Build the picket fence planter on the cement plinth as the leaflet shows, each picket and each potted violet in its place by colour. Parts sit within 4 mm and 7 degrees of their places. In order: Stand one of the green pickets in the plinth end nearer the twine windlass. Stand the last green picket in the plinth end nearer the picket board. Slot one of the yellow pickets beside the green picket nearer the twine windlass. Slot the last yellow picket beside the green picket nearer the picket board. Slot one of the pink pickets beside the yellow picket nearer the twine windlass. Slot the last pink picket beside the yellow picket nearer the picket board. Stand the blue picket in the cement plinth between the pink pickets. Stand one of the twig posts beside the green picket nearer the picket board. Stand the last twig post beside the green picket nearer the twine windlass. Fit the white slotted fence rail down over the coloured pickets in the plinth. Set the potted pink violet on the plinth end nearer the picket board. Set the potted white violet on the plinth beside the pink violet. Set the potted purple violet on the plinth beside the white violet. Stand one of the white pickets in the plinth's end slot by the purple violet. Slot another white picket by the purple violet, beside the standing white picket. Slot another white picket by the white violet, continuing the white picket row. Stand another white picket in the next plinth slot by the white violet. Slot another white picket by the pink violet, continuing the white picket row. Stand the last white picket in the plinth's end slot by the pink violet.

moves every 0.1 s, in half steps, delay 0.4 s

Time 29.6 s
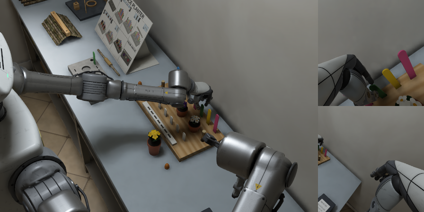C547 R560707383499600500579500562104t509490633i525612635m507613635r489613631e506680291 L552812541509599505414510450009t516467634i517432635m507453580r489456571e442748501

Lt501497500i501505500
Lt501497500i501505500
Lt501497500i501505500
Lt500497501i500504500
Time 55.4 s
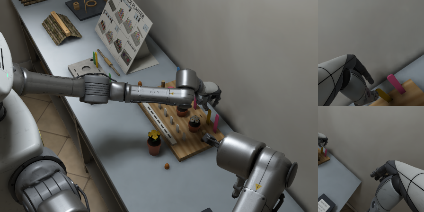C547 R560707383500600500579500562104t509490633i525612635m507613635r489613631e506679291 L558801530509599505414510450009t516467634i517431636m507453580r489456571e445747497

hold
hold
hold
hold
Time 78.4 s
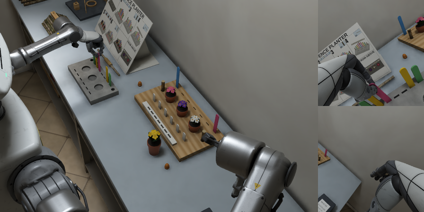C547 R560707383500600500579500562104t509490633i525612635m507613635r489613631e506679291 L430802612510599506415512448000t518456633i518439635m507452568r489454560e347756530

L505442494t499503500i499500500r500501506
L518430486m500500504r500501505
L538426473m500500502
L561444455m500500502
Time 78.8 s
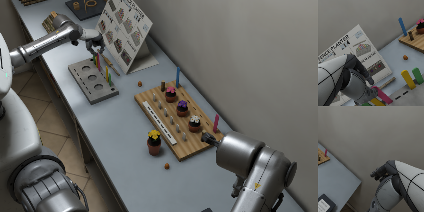C547 R560707383500600500579500562104t509490633i525612635m507613635r489613631e506679291 L430798612511599506415512448006t516464634i517432635m507454571r489455564e346754531

L577468443m500500502
L585488439m499500502
L587496437m499499502
L587498437
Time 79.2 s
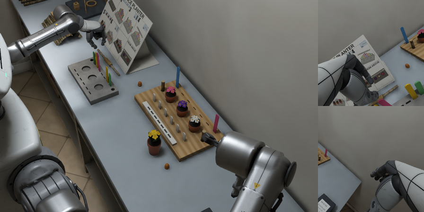C547 R560707383500600500579500562104t509490633i525612635m507613635r489613631e506679291 L435784609511599506415512448009t516468634i516431635m507454577r489456570e346751533

L587498437
L587498437500502500500
L587498437
L587498437
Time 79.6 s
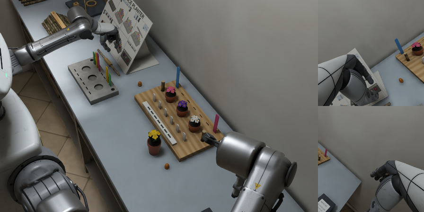C547 R560707383500600500579500562104t509490633i525612635m507613635r489613631e506679291 L453780597510599506415512448009t516468634i516431635m507454579r489456571e355754533

L587500437
L585498439
L585498439
L585498439
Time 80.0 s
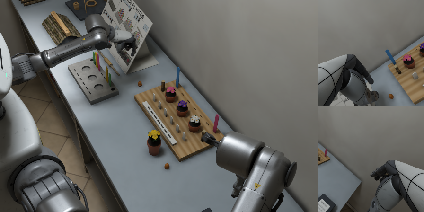C547 R560707383500600500579500562104t509490633i525612635m507613635r489613631e506679291 L472780583510599506415511449009t516468634i516431635m506453579r489456571e369759531

L584498438
L584498438500502500500
L585498439
L585498439
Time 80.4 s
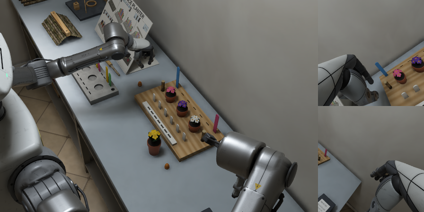C547 R560707383500600500579500562104t509490633i525612635m507613635r489613631e506680291 L491780570510599505415511449009t516468634i516431635m506453579r489456571e385761528

L585498439i501501500
L584498438500500500500
L584498438m500500501
L585498439i499500500
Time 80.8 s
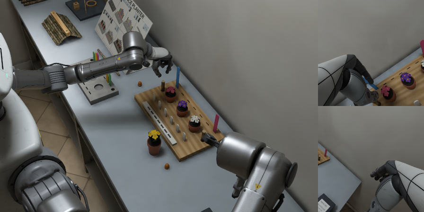C547 R560707383500600500579500562104t509490633i525612635m507613635r489613631e506680291 L511780556509599505414511450009t516468634i516431635m506453579r489456571e402761522

L585498439
L584496438e574456468
L584498438e572448471
L583500442
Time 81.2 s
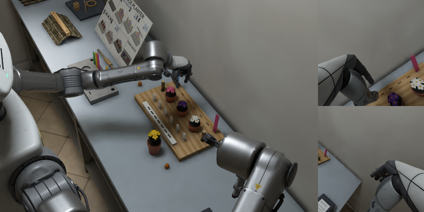C547 R560707383500600500579500562104t509490633i525612635m507613635r489613631e506680291 L530780543509600505414510450009t516468634i517432635m506453580r489456571e420758515

L578510446
L563534452
L544552465
L520550483
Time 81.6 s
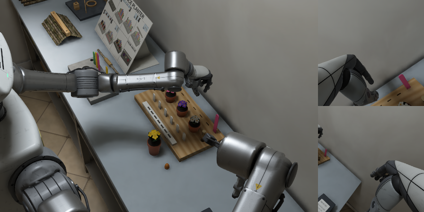C547 R560707383500600500579500562104t509490633i525612635m507613635r489613631e506679291 L549780529508600505414510450009t516468634i517431635m507453580r489456571e436750507

L504538495
L496520502
hold
L494498501500502500500
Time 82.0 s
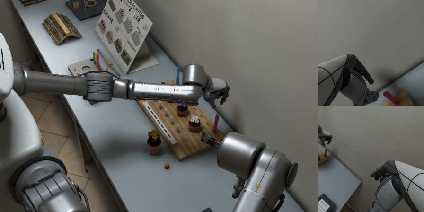C547 R560707382499600500579500562104t509490633i525612635m507613635r489613631e506679291 L564787519508600505414510450009t516468634i517431635m507453580r489456571e449742494

L496498499
L496498499
hold
hold
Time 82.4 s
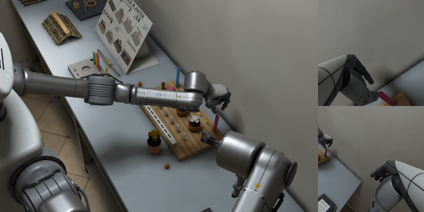C547 R560707383500600500579500562104t509490633i525612635m507613635r489613631e506679291 L565793519509599505414510450009t516468634i517431635m507453580r489456571e450743491

L492496501
hold
L493498500
hold
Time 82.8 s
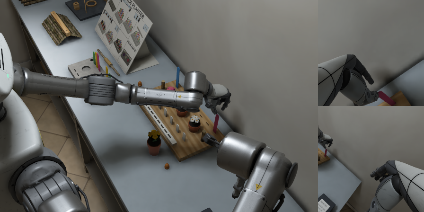C547 R560707383499600500579500562104t509490633i525612635m507613635r489613631e506679291 L565793518509599505414510450009t516468634i517431635m507453580r489456571e450743491

L494498501
hold
L494504501
L496516499
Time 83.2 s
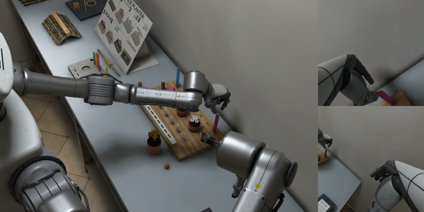C547 R560707383500600500579500562104t509490633i525612635m507613635r489613631e506679291 L565793519509599505414510450009t516468634i517431635m507453580r489456571e450743492

L496528499
L497532498
L494530498
L493522500
L494514501e509490492
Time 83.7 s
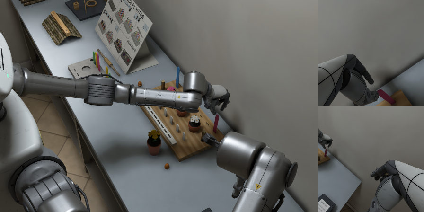C547 R560707383499600500579500562104t509490633i525612635m507613635r489613631e506679291 L565795519509599505414510450009t516468634i517431635m507453580r489456571e450743491

L496504499e508488496
Le506490495
hold
hold
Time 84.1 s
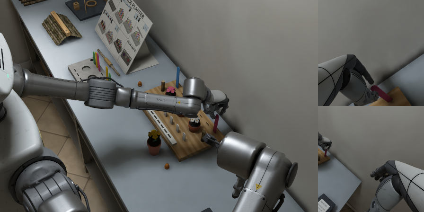C547 R560707383499600500579500562104t509490633i525612635m507613635r489613631e506679291 L565802519509600505414510450009t516468634i517431635m507453580r489456571e451744488

hold
hold
L494496498
hold
hold
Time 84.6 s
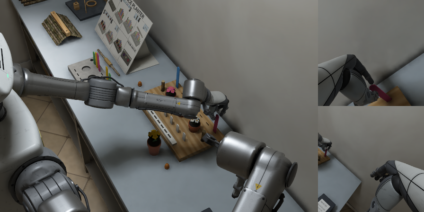C547 R560707383499600500579500562104t509490633i525612635m507613635r489613631e506679291 L565802519509599505414510450009t516468634i517431635m507453580r489456571e451743489

Lt500499500
Lt500496500i500504500
hold
Lt501496500i501504500
Lt501496500i501504500
Li500504500
Lt501497500i500504500
Lt500497500i500504500
Lt501497500i501504500
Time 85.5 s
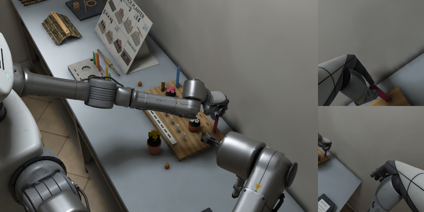C547 R560707383499600500579500562104t509490633i525612635m507613635r489613631e506679291 L565802519509599505414510450003t516464634i517435635m507453580r489456571e451743489

Lt501497500i501505500
Lt500501500i500503500
Lt502484494i503516493m500500498r500500499
Lt504468484i506531482m500500496r500500497
